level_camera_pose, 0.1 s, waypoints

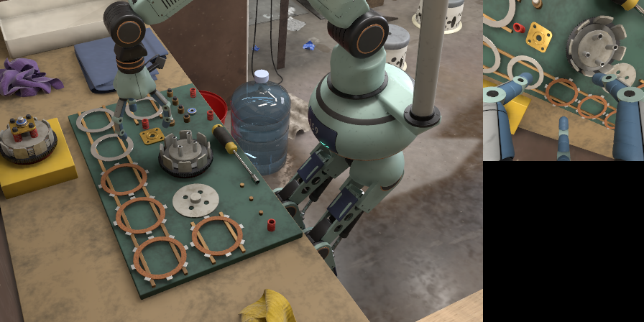R -237 781 1006, 1 100 0, 43 0 -90, 102, tips 0 -61 147, 50 29 147, -50 29 147. Base. Camera 940, 0 67 74, 100 0 0
R441695502501600500543500410102t500500500i500500500m500500500 B500500500

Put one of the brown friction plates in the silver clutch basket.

R429710489500600500544500410110t500497500i505502499m496503499
